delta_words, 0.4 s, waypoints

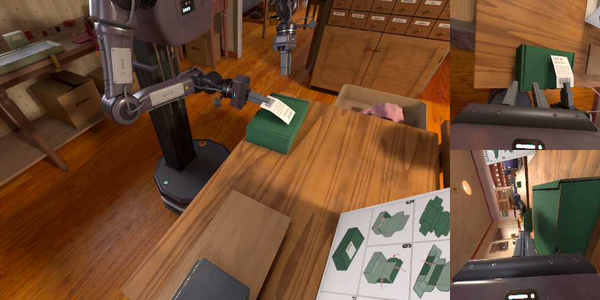R 124 442 660, 90 14 -40, -13 99 7, 0. L 210 404 791, 4 91 -42, -49 -34 -80, 30. Base. Camera 1324, -3 72 70, 100 4 0

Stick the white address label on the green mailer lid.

R left 1 near 2 close 1 L right 0 B500500500
